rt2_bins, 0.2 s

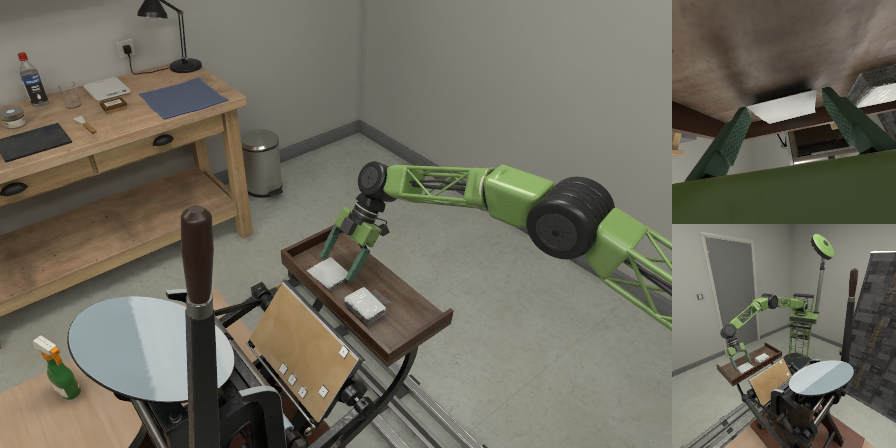R 1184 -201 1068, 25 51 -82, -90 45 1, 96. Base. Camera 751 706 2006, 34 -70 -62, -90 -43 0

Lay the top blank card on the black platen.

0 128 128 128 128 127 128 19 128 128 128
